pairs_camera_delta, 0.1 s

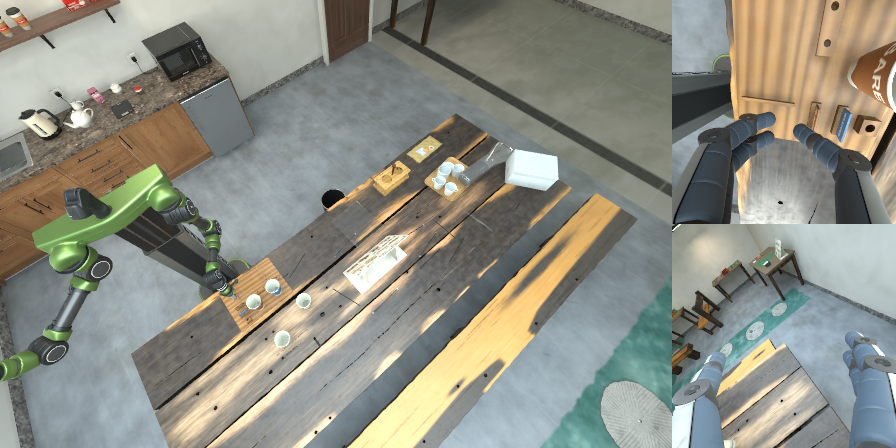R -1158 716 866, 40 91 8, -89 37 29, 126, tips 0 -75 146, 12 74 147, -12 74 147. L -643 428 1744, -2 37 93, 64 72 -27, 19, tips 0 19 146, 12 -18 146, -12 -17 146. Base. Camera 1850, -6 -46 -89

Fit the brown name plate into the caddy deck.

R: position x=-8 y=+8 z=+1 rotation rx=+0.2 ry=+0.2 rz=-0.1 thumb thumb_x=+0 thumb_y=+0 thumb_z=+0 index index_x=+0 index_y=+0 index_z=+0 | L: position x=-5 y=+3 z=-2 rotation rx=+0.1 ry=+0.2 rz=-0.1 grip=+1 thumb thumb_x=+0 thumb_y=+0 thumb_z=-1 index index_x=+0 index_y=+0 index_z=+0 middle middle_x=+0 middle_y=+0 middle_z=+0 | base forward=+1 left=-6 turn_left=+0.0
